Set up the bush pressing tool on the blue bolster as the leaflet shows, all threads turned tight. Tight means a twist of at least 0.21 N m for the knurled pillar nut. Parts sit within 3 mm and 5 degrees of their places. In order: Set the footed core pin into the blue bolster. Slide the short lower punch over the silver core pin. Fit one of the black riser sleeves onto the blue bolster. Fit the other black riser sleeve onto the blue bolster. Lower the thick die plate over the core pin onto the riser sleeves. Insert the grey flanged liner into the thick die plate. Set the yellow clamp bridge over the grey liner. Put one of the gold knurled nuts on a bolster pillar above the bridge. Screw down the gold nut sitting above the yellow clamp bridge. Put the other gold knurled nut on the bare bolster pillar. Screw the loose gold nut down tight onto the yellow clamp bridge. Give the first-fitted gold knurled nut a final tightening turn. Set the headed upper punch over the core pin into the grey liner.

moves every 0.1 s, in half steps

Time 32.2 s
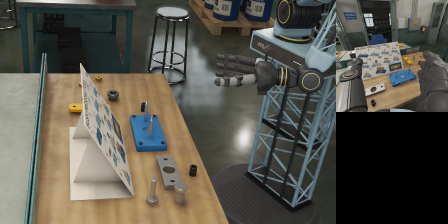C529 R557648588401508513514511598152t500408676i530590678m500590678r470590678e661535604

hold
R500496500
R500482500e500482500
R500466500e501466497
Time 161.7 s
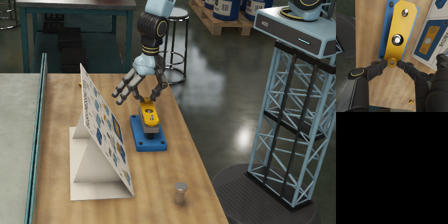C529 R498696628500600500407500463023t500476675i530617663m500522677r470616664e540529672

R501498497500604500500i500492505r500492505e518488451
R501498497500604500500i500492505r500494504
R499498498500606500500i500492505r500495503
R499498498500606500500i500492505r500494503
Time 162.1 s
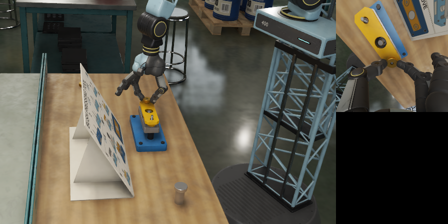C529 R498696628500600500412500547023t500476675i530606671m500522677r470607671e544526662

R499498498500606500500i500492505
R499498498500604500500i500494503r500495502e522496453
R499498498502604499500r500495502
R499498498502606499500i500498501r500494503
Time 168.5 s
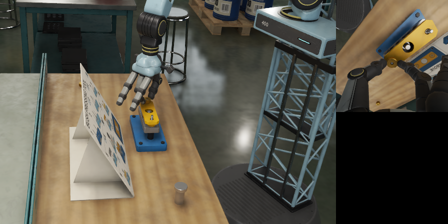C529 R498696628501600500443500418027t500474676i530625657m500524678r470625657e535533683

R502500499500588500500t500513495i500493506m500478491r500493506
R502500499500602500500t500519493i500493506m500471488r500493506
R502498499500606500500i500492506r500492506
R502498499500606500500i500492506r500492506e523484446
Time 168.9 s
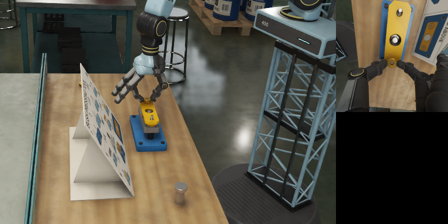C529 R498696628501600499402500483023t500476675i530616664m500522677r470616664e539529673

R501498497501606502500i500492506r500492506
R501498497502604499500i500492505r500492505
R501498497502604499500i500492505r500492505e518490451
R499498498500606500500i500492505r500492505
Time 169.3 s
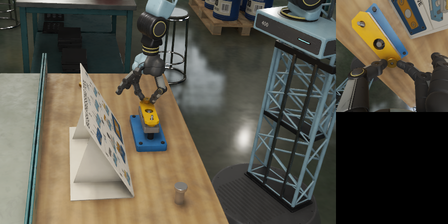C529 R498696628501600499417501556023t500476675i530606671m500522677r470606671e544527662

R500498500501606502500i500492505r500492505
R499498498501604502500
R499498498500604500500
R499498498500606500500e523500451
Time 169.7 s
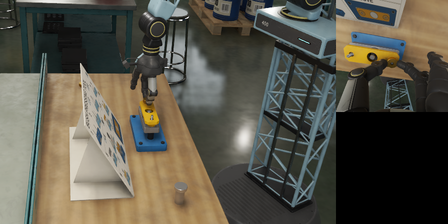C529 R498696628500600499470501595023t500476675i530600675m500522677r470600675e548526652

R499498498502606499500
R499498498502604499500
R499498498501602502500
R500498500501590502500e521504456
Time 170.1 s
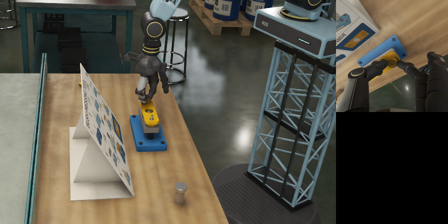C529 R498696628499600500552501585023t500476675i530599675m500523678r470599675e553526641

R500498500502570499500
R500498500502540499500
R500498500
R500498500500502500500
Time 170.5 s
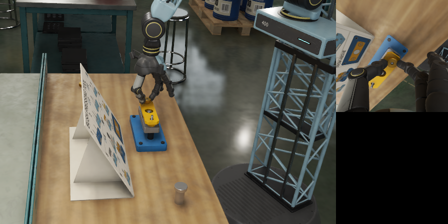C529 R498696628500600500572500570023t500476675i530599675m500522678r470599675e556527636

hold
Rt500513496m500478492
Rt500504499m500492498
R500498500500498500500t500499500m500501500
R500498500500492500500
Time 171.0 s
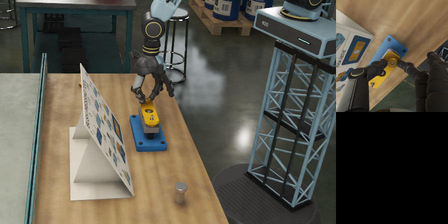C529 R498696628500600500571500570025t500475675i530599675m500523678r470599675e555527636

R500500500500484500500t500499500
R500500500500464500500m500500499
R500500500500440500500t500497499m500502499
R500500500500414500500t500496499
